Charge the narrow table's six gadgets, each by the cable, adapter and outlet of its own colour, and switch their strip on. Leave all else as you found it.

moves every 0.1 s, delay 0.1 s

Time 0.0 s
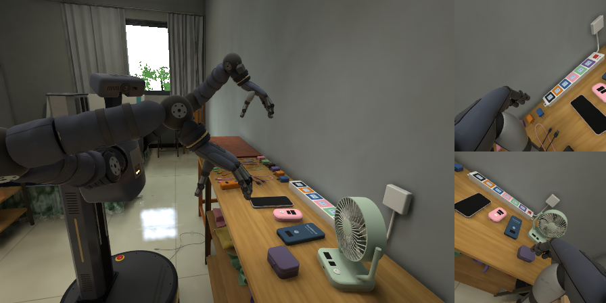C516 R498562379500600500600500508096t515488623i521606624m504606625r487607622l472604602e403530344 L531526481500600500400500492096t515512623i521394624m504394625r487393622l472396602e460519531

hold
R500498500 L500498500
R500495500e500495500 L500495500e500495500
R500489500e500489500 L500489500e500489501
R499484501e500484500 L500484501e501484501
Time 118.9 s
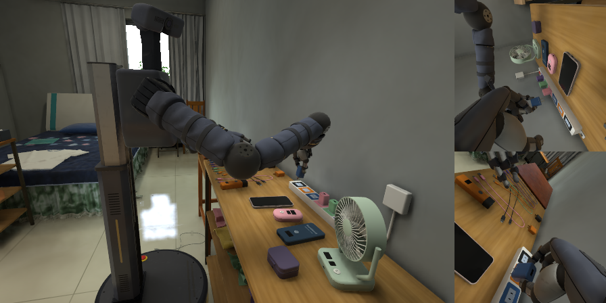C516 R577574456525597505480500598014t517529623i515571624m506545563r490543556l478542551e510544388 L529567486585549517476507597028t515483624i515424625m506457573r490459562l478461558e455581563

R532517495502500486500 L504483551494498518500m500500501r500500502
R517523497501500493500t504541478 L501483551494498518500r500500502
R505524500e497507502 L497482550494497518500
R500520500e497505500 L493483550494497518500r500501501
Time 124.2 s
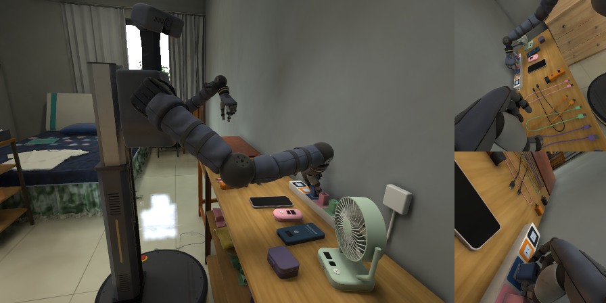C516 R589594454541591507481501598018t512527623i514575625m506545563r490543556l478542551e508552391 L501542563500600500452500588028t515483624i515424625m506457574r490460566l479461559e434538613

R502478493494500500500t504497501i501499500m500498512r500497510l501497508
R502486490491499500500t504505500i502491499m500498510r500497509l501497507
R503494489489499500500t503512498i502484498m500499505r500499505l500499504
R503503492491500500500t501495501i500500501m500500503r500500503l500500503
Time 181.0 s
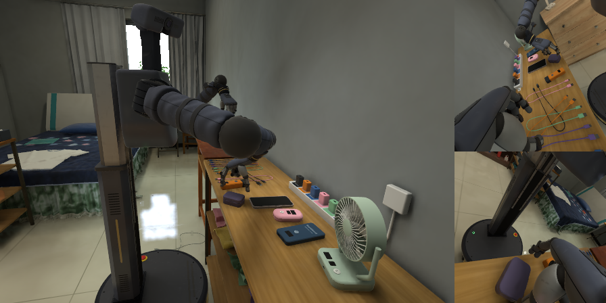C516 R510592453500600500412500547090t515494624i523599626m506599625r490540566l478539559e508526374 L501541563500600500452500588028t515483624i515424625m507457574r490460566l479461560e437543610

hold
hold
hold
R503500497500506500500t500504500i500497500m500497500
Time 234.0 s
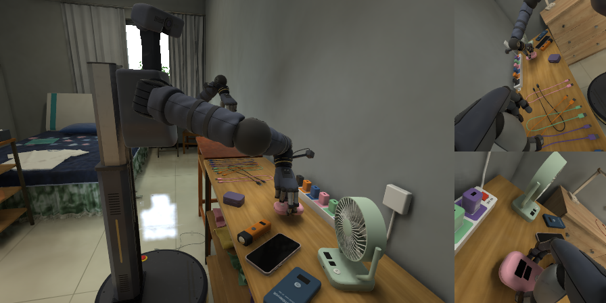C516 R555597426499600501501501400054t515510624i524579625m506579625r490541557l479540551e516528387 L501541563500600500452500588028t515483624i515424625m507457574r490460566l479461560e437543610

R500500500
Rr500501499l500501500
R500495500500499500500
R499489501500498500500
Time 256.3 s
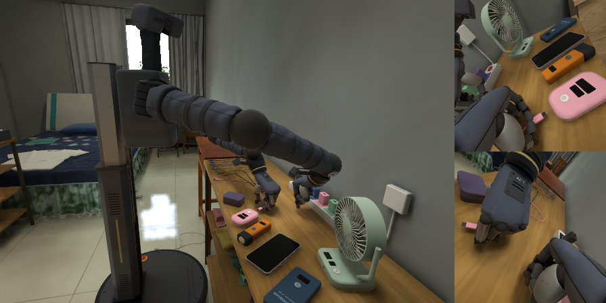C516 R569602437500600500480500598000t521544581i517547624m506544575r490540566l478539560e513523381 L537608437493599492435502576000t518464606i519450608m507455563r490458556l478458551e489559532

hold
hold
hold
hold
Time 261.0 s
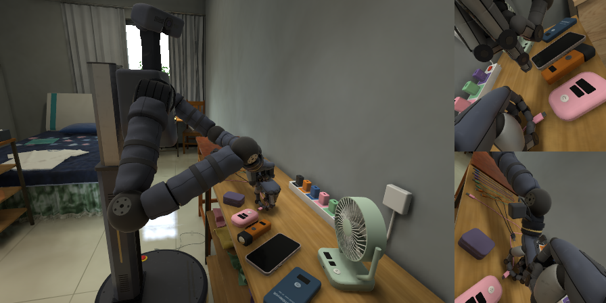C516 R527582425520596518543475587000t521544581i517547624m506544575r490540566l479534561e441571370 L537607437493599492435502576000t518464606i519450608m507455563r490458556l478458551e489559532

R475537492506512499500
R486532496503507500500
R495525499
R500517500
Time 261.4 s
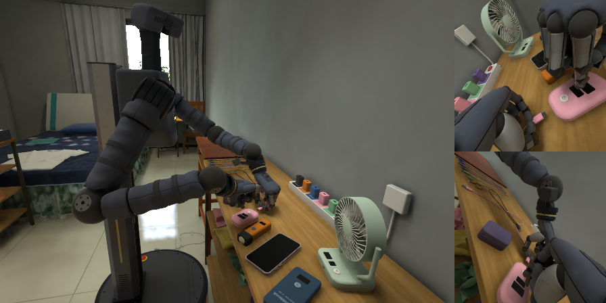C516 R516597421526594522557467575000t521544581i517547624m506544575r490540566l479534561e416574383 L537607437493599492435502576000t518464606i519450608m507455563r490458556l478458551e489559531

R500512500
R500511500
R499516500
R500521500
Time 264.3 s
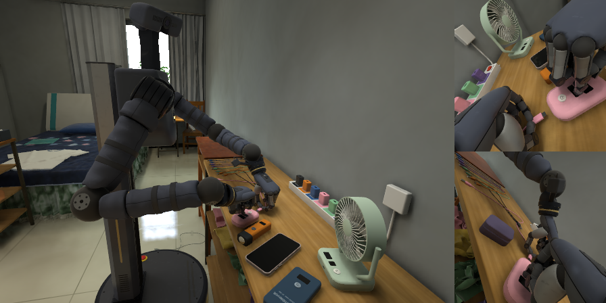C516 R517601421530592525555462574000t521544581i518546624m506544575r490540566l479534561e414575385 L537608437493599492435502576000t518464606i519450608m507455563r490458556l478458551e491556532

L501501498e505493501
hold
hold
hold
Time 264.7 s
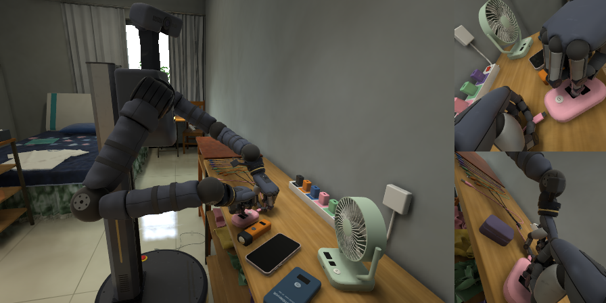C516 R517601421530592525555462574000t521544581i518545624m506544575r490540566l479534561e414575385 L536608436493599492435502576000t518464606i519450608m507455563r490458556l478458551e492554532

hold
hold
L504503499
L505503498
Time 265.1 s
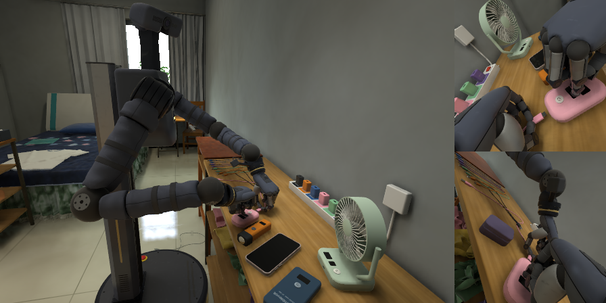C516 R517601421530592525555462574000t521544581i518545624m506544575r490540566l479534561e414575385 L536608436493599492435502576000t518464606i519450608m507455563r490458556l478458551e492554532

hold
hold
hold
L500501499
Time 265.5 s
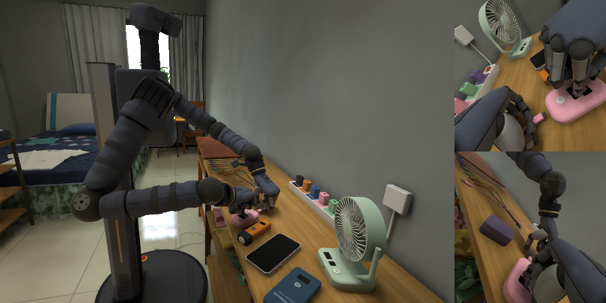C516 R517601421530592525555462574000t521544581i518545624m506544575r490540566l479534561e414575385 L536608436493599492435502576000t518464606i519450608m507455563r490458556l478458551e492554531

L498500498
L498501498
L500502498
L501502498
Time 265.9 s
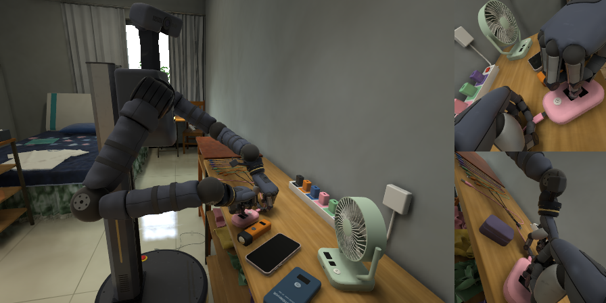C516 R517601421530592525555462574000t521544581i518546624m506544575r490540566l479534561e414575385 L535608435493599491435502576000t518464606i519450608m507455563r490458556l478458551e492554531

L501502497
L500502497
L499502496
L498502496
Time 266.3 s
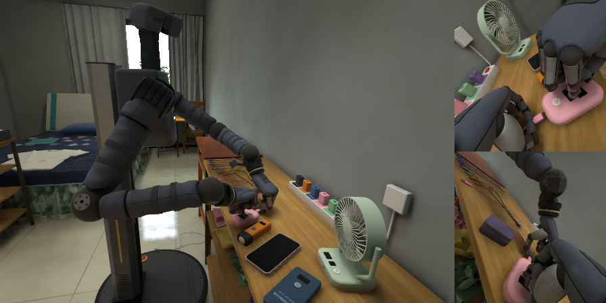C516 R517601422530592524555462574000t521544581i518545623m506544575r490540566l479534561e414575385 L535608435494599492435502576000t518464606i519450608m507455563r490458556l478458551e492554531

L497501495
R500520500 L497501494
hold
hold
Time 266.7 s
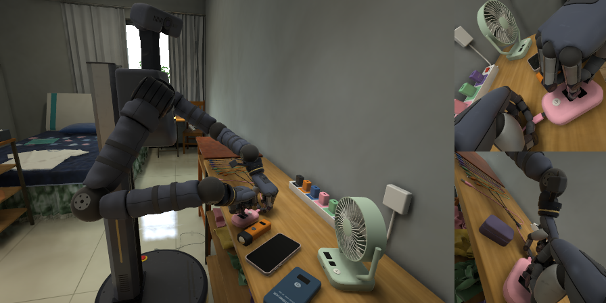C516 R517601422530592524555462574000t521543581i518545623m506544575r490540566l479534561e414575385 L535608435494599492435502576000t517464606i519450608m507455563r490458556l478458551e492554531

L500501498
L504502501
L508502503
L511503505
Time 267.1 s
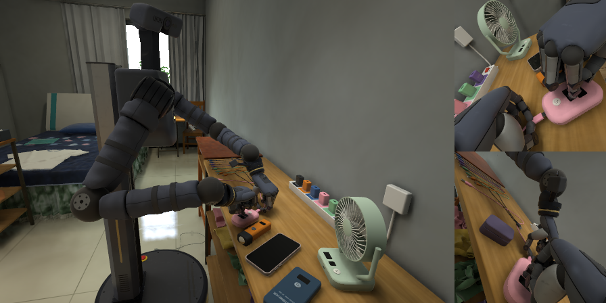C516 R517601421530592525555462574000t521543581i517546624m506544575r490540566l479534561e414575384 L535608435493599491435502576000t518464606i519450608m507455563r490458556l478458551e492554531

hold
L503503500
R501519501 L500502497
L500502497
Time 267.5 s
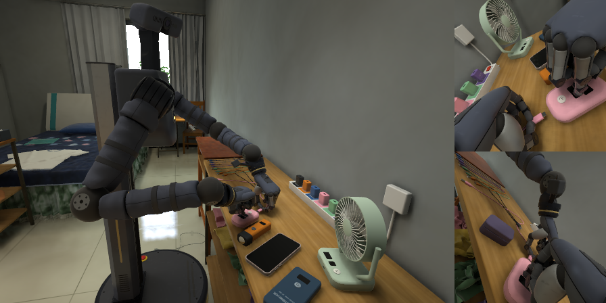C516 R517601421530592525555462574000t521544581i517546624m506544575r490540566l479534561e414575385 L536608436493599491435502576000t518464606i519450608m507455563r490458556l478458551e492554531

hold
L502502500
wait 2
L501502498
L500502497
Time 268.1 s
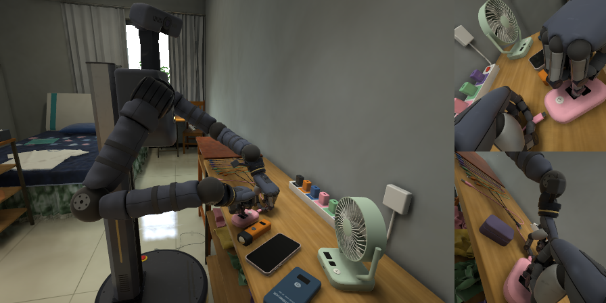C516 R517601421530592525555462574000t521544581i518546624m506544575r490540566l479534561e414575385 L536608436493599492435502576000t518464606i519450608m507455563r490458556l478458551e492554531

L499502497
L500502498
L501502498
L500502498
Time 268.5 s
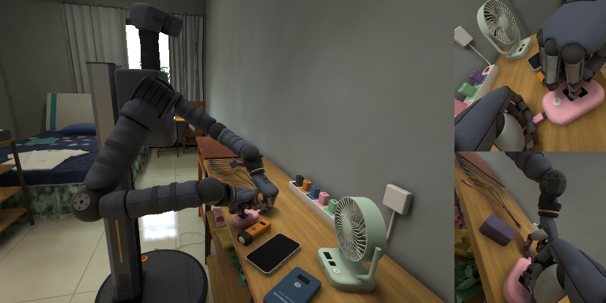C516 R517601421530592524555462574000t521544581i518546624m506544575r490540566l479534561e414575385 L535608435493599492435502576000t517464606i519450608m507455563r490458556l478458551e492554531

L499502497
L499502496
L498502496
L497502495
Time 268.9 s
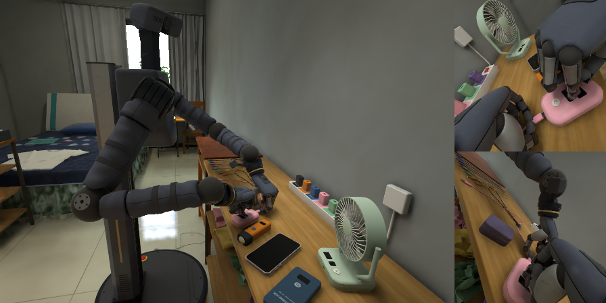C516 R517601422530592524555462574000t521544581i518545623m506544575r490540566l479534561e414575385 L535609434494599492435502576000t517464606i519450608m507455563r490458556l478458551e492555531

hold
R500520500
hold
hold
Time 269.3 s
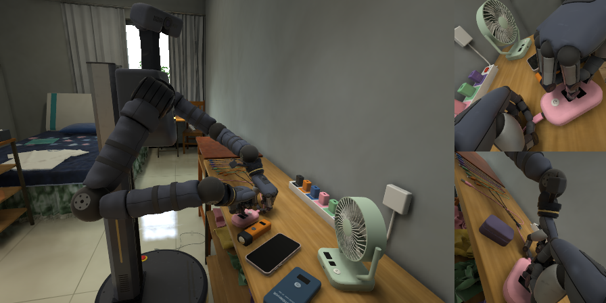C516 R517601422530592524555462574000t521543581i518545623m506544575r490540566l479534561e414575384 L534609434493599492435502576000t517464606i519450608m507455563r490458556l478458551e492555530

L497502494
hold
L496501493
L495501493
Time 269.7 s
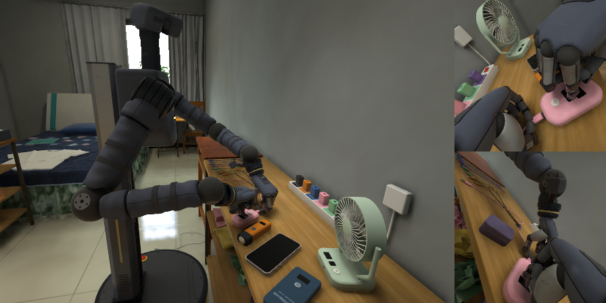C516 R517601422530592524555462574000t521543581i518545623m506544575r490540566l479534561e414575384 L534609434493599492435502576000t517463606i519450608m507455563r490458556l478458551e492555530

hold
hold
R501520500 L496501493
hold
R501520501 L496500493
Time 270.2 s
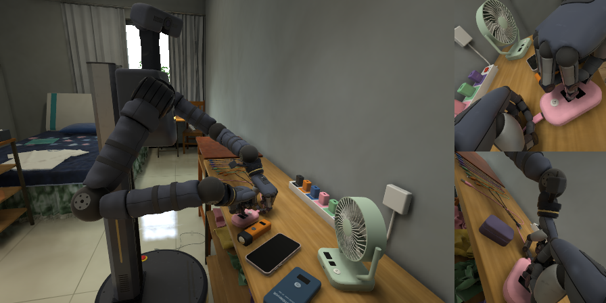C516 R517601422530592524555462574000t521543581i518545623m506544575r490540566l479534561e415575384 L534609434494599492435502576000t517463606i519450608m507455563r490458556l478458551e492555530

R502520501
R502520502 L496500493
R502520502 L495500493
R502520501
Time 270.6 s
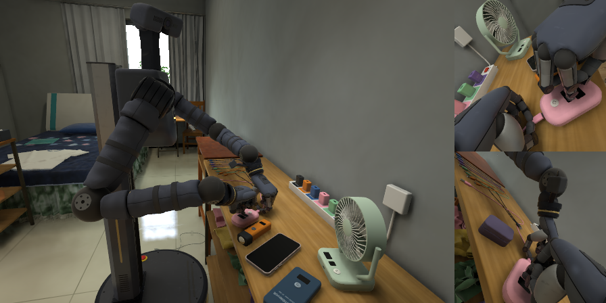C516 R517601422530592524555463574000t521543581i518543623m506544575r490540566l479534561e415575384 L534608434494599492435502576000t517463606i519450608m507455563r490458556l478458551e492555530

R502520501 L494501492
L494501491
hold
L493501491
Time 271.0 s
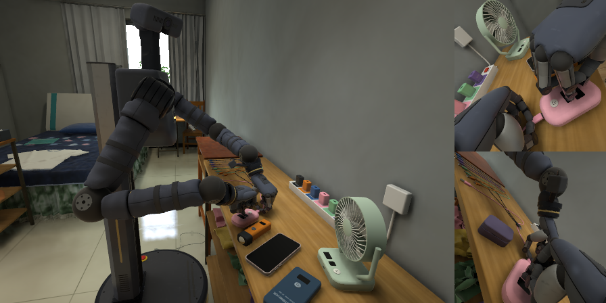C516 R518601422529592524555463575000t521543581i518542622m506544575r490540566l479534561e415575384 L534608434494599492434502575000t517463606i519449608m507455563r490458556l478458551e492555530

hold
hold
L493500491
hold
L493500490
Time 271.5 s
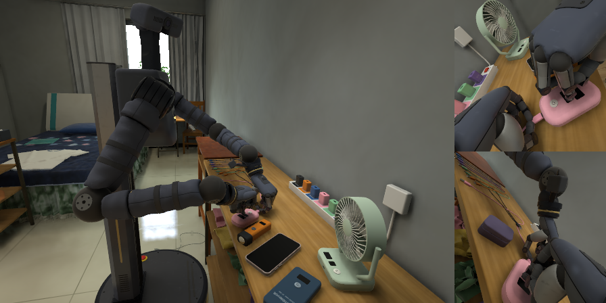C516 R518601422529593524555463575000t521543581i518541622m506544575r490540566l479534561e416575384 L534608434494599492434502575000t517463606i519449608m507455563r490458556l478458551e492555530

hold
L493500490
hold
hold
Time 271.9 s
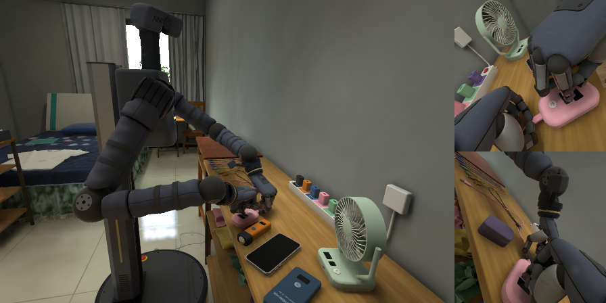C516 R518601422529593524555463575000t521543581i518542622m506544575r490540566l479534561e416575384 L533608433494599492434502575000t517463606i519449608m507455563r490458556l478458551e491555530

hold
hold
L497501495
L500501498500500500500
L503502500
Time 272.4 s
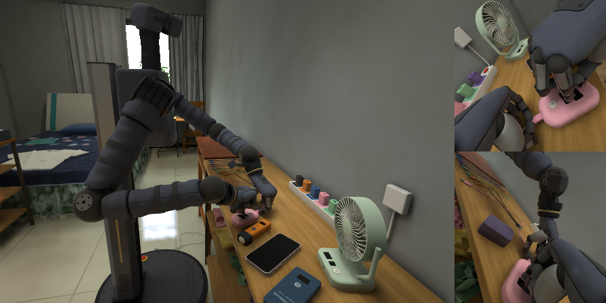C516 R518601422529593524555463575000t521543581i518542622m506544575r490540566l479534561e416575384 L533608433493599492435502576000t517463606i519449608m507455563r490458556l478458551e492555530

L505502501
L506502502
L506502503t502487493i503512492r500499500e503496502
Lt501489494i502511493
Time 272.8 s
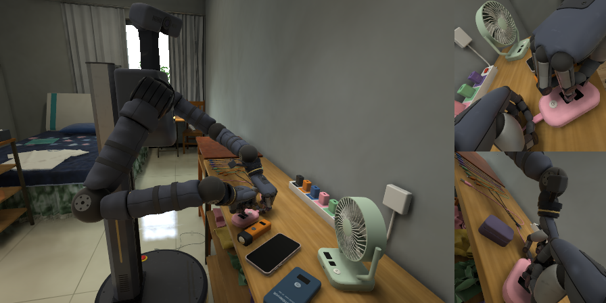C516 R517601422530592524555463574000t521543581i518545623m506544575r490540566l479534561e415575384 L534608434494599492435502576000t517463607i519449608m507455563r490458556l478458551e492554531

Lt502487493i503512492
L504502500t502488493
Li503512491
Lt502487492
R501517500 Lt501493497i501505495m500500502r500501502l500501501
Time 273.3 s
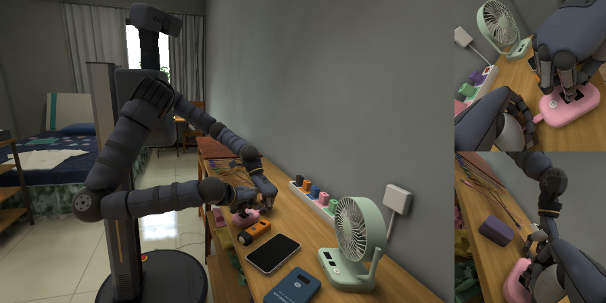C516 R518601422530592525555462574000t521543581i518546624m506544575r490540566l479534561e415575385 L534608434494599492434502575000t517463607i519450608m507455563r490457556l478458551e492554531

R501514500 L503502500t500504500i499490499m500500504r500502506l501502505
R501510500 Lt500512500i498480500m499501510r500502505l501503506
R500507500 Lt499515500i497479500r500502507l501502507
R500505500 Lt499512500i498486500
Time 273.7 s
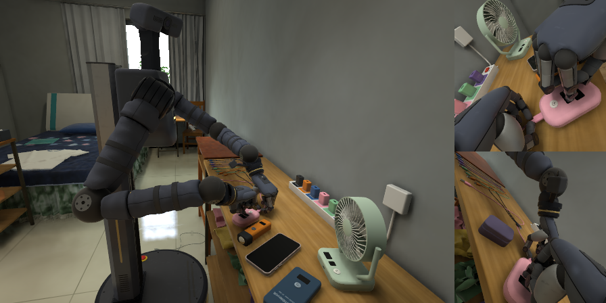C516 R517601422529593524556463574000t521544581i518546624m506544575r490540566l479534561e415575384 L535609434494599492434502575008t517470607i518437607m506456570r490459561l479461556e492554531

R499501500 Li499495500m500500503r500500504
R499495500 Lt500501500r500500502l500500501
R500487500 L500498500i500501500
R500482500 L500489500i500501500
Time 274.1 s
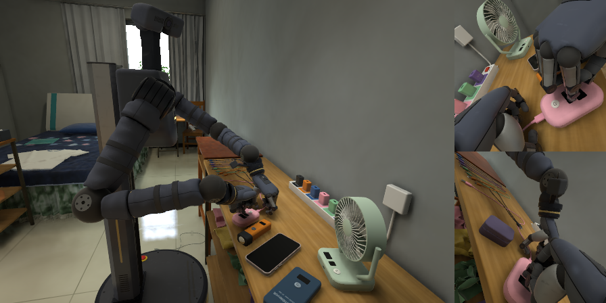C516 R517600422528593524556464575000t521544581i517547624m506544575r490540566l479534561e415575384 L535609434494599492434502575021t517478606i517428608m506457574r490460566l479461559e492554531

R499483500 L502480502
R499491500 L507473506e510484508
R500497500 L511471510e514474511
L513472511e513474511
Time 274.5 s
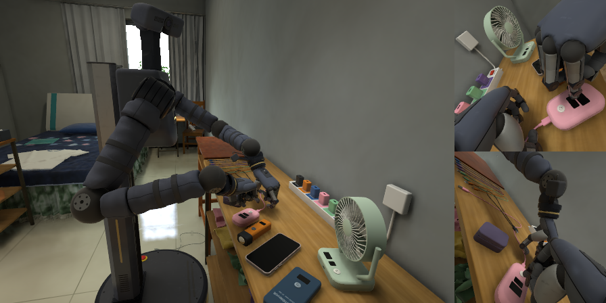C516 R517594422528593523556465575000t521544581i517547624m506544575r490540566l479534561e416574381 L537599436494599492434502575020t517478606i517429607m506457574r490460566l479461559e496547534

L511477509
R500501501 L506487506
hold
L500500500
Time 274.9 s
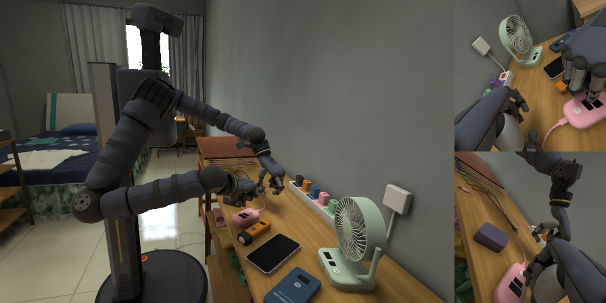C516 R517594422528593523556465575000t521544581i517547624m506544575r490540566l479534561e416574381 L541591439494599492434502575020t517477606i517429607m506457574r490460566l479461559e498542536

hold
hold
hold
L499500501
L498500501
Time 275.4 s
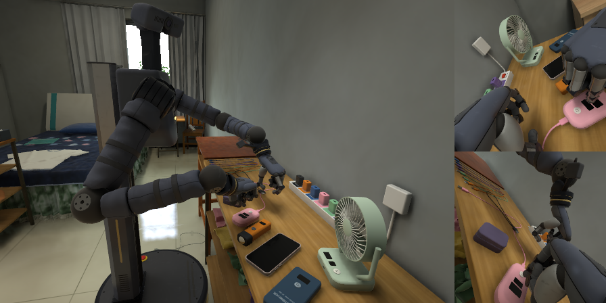C516 R517594422528593523556464575000t521544581i517547624m506544575r490540566l479534561e416574381 L541591439494599492434502575020t517477606i517429607m506457574r490460566l479461559e498542536

L498500501
hold
hold
L500500500
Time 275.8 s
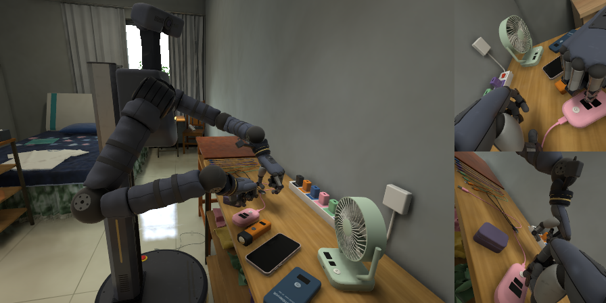C516 R517594422528593523556464575000t521544581i517547624m506544575r490540566l479534561e416574381 L540591439494599492434502575020t517477606i517429607m506457574r490460566l479461559e498542537

hold
Rt499501507i498510502
Rt498493528i497529505l500501500
Rt496469542i497547502
Rt495446535i499550498l501502500
Rt496451517i501535495l500503498
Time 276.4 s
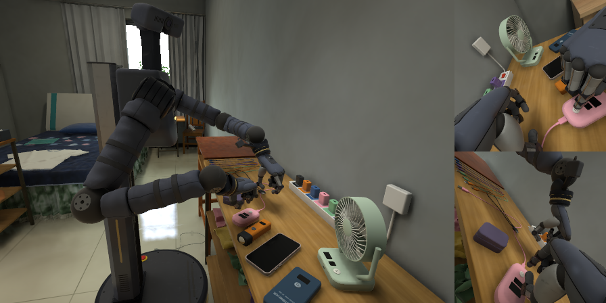C516 R517594422528593523556464575031t517519622i514587628m506544575r490540566l479535561e416574381 L540591439494599492434502575020t517477606i517429607m506457574r490460566l479461559e498542537

Rl500503499
Rt499489498i500507498l499503500
Rl500501500
Rl500501500
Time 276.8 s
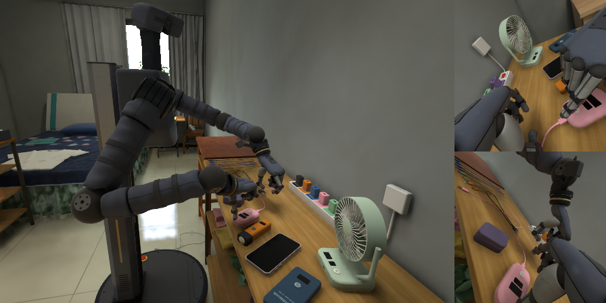C516 R517594422528593523556464575071t515488623i515605624m506544575r490540566l479538560e416574381 L540591439494599492434502575020t517477606i517429607m506457574r490460566l479461559e498542537

Rt500504501i500495501 L499499502
Rt500511501i500489501 L495494515500501500500
Rt500515501i500488501 L491488529500502499500
Rt500513497i500487494 L488484540500502499500
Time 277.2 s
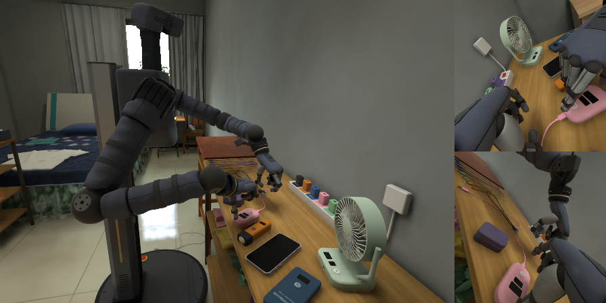C516 R517594422528593524556464575060t515495624i515597625m506544575r490540566l478538560e416574381 L539589443494600492435502576020t517477606i517429607m506457574r490460566l479461559e498542540

R501499504t500510492i500487487 L486483546501502500500
R506496515498497501500t500512484i501487483 L486482547501502500500e493489548
R511492529496494502500t500510485i501490488e532509495 L486481547501503500500
R515489540495491503500t501512489i501490494e546511495 L486481547501503500500
